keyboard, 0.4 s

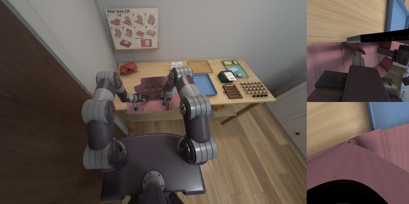R 105 806 500, -1 99 10, 100 1 -8, 7. L -79 776 494, 58 74 35, 81 -58 -13, 0. Base. Camera 1622, 0 85 52, 100 0 0

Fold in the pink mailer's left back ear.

R> x1 L> a37 s15
